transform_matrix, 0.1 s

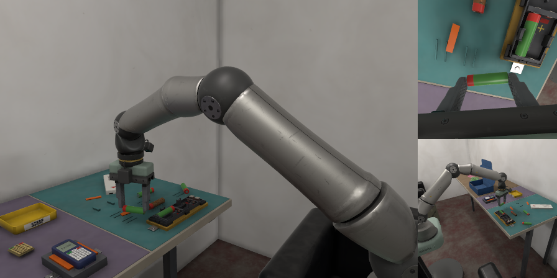R 677 -17 65, 0 1 -100, -95 -32 0, 64. Base. Camera 60 512 436, 55 -80 -23, -82 -57 0
matrix: 0.316 -0.949 0.001 0.677 -0.949 -0.316 0.007 -0.017 -0.007 -0.003 -1.000 0.065; gripper: 0.064
base: 0.000 0.000 0.000

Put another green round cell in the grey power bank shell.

matrix: -0.114 -0.993 -0.003 0.662 -0.993 0.114 0.000 -0.035 0.000 0.003 -1.000 0.065; gripper: 0.054
